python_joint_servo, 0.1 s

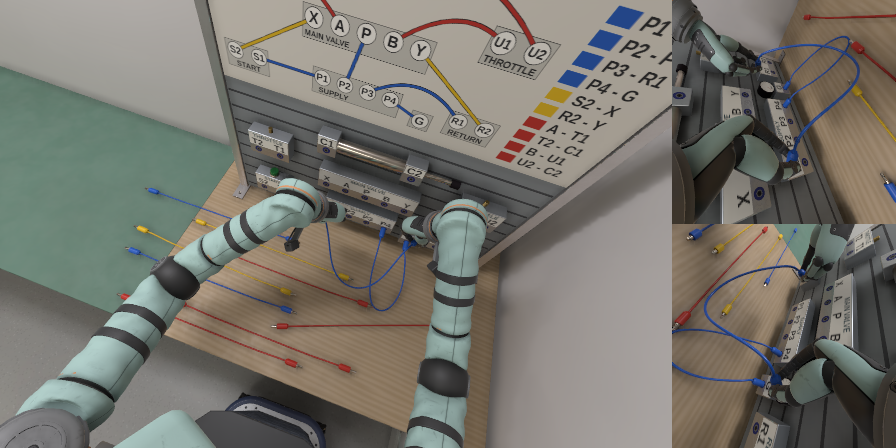R joints 73 23 -3 76 87 -134 4, 648 -183 174, 14 -34 -93, 44 86 -24, 2, tips 12 30 105, 13 51 106, 6 38 54. L joints 75 21 -27 85 73 -108 9, 635 38 171, 38 31 -87, -44 89 12, 2, tips 14 -29 104, 13 -49 106, 6 -38 52. Torso joints 183. Base. Camera 256 -41 809, 50 7 -86, 31 -94 11
right.servo_j([1.270, 0.405, -0.055, 1.319, 1.510, -2.344, 0.078])
right.gripper.move(0.002)
right.move_thumb(0.012, 0.030, 0.105)
right.move_index(0.013, 0.051, 0.106)
right.move_middle(0.006, 0.038, 0.054)
left.servo_j([1.310, 0.374, -0.470, 1.490, 1.271, -1.891, 0.165])
left.gripper.move(0.002)
left.move_thumb(0.014, -0.029, 0.104)
left.move_index(0.013, -0.049, 0.106)
left.move_middle(0.006, -0.038, 0.052)
torso.move(0.183)
base.move(0.000, 0.000, 0.000)

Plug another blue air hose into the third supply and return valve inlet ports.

right.servo_j([1.166, 0.458, 0.041, 1.394, 1.563, -2.261, -0.184])
right.gripper.move(0.000)
right.move_thumb(0.013, 0.040, 0.102)
right.move_index(0.014, 0.041, 0.103)
left.servo_j([1.326, 0.300, -0.495, 1.399, 1.226, -1.715, -0.050])
left.gripper.move(0.000)
left.move_thumb(0.015, -0.043, 0.099)
left.move_index(0.015, -0.035, 0.100)
